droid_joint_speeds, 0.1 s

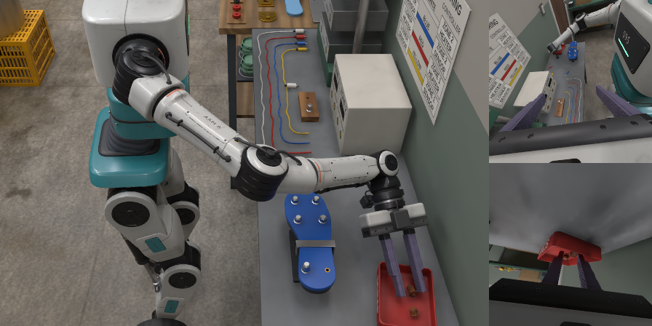R joints 70 44 -90 67 -149 90 -67, 574 -550 27, 13 -80 -59, 99 16 0, 34. L joints 54 64 -3 127 -55 92 -17, 318 175 362, 18 -73 -66, -98 -14 -11, 128. Torso joints 384. Base. Camera 185 -1132 956, 6 73 -69, 100 -8 0

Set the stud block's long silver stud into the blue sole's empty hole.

[0.00, 0.00, 0.00, 0.00, 0.00, 0.00, 0.00, 0.73, 0.00, 0.00, 0.00, 0.00, 0.00, 0.00, 0.00, 0.00, 0.000, 0.000, 0.000, 0.00]
